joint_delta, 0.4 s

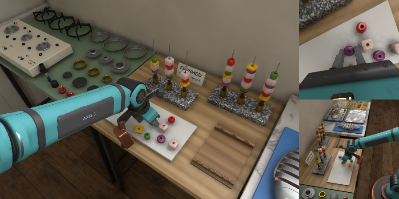R joints 3 -12 127 -7 45 -162, 571 -47 29, 34 -11 -93, -29 -96 0, 31. Camera 120 -371 737, 55 41 -73, 54 -84 -6

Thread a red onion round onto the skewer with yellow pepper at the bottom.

R499500501500499501497
